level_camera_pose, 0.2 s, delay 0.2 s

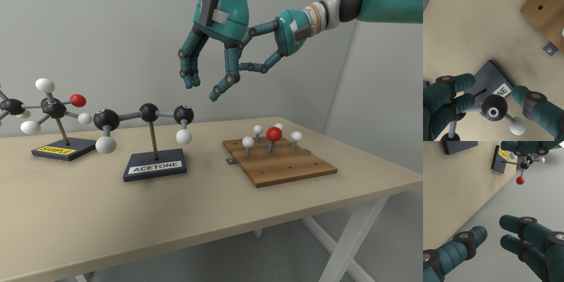R 76 -26 443, -88 45 14, -47 -86 -18, 12, tips 0 -15 146, 12 14 147, -12 14 147. L -16 28 333, -27 90 33, 76 41 -50, 38, tips 0 28 146, 12 -27 147, -12 -27 147. Base. Head 2 24. Camera 1031, 0 40 91, 100 0 0
R519494361412545514453414482012t500500500i500500500m500500500 L496507333473590533576541450038t500500500i500500500m500500500 B500500500 E500500

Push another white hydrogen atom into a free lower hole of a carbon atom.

R496480360422560519441420507013 L508514332478565573593536497038
